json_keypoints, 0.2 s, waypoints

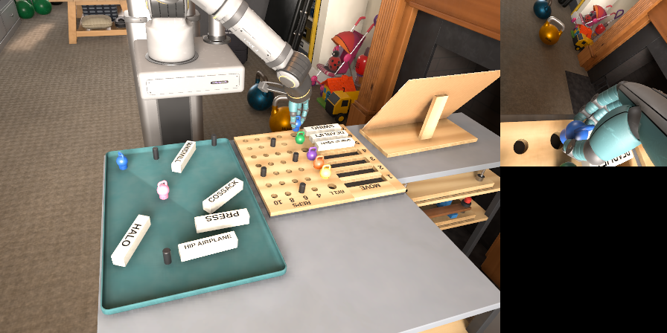R 303 301 59, 0 0 -100, -71 71 0, 21, tips 13 23 104, 17 57 105, 3 56 105. Base. Camera 1096 -95 548, -76 26 -60, 29 96 5
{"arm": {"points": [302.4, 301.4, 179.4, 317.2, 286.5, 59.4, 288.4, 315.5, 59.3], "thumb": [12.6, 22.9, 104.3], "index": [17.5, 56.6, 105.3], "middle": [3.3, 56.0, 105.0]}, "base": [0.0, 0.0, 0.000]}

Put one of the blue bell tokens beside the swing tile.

{"arm": {"points": [302.8, 298.2, 166.2, 312.6, 289.2, 46.2, 294.4, 307.6, 46.1], "thumb": [13.8, 31.6, 102.3], "index": [17.1, 50.7, 104.0], "middle": [3.5, 54.0, 103.9]}, "base": [-0.3, 0.1, -0.001]}
